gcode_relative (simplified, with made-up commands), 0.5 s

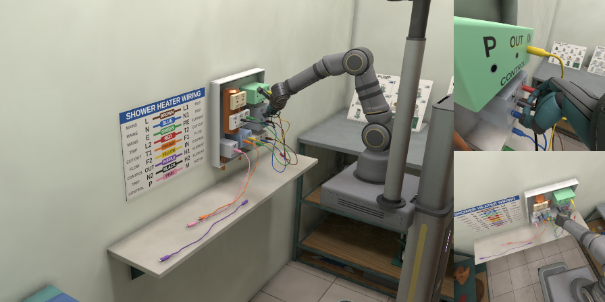R 563 -45 261, 59 2 -81, 4 -100 0, 1, tips 14 28 90, 16 47 93, 5 38 53. Base. Camera -478 1497 835, 59 -72 -37, -77 -63 1

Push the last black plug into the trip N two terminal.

G91 G1 X6.9 Y1.7 Z0.9 A-0.1 B0.1 C-5.7 S0.0
M100 (thumb) -0.2 4.2 -3.0
M100 (index) 1.5 -3.1 -3.5
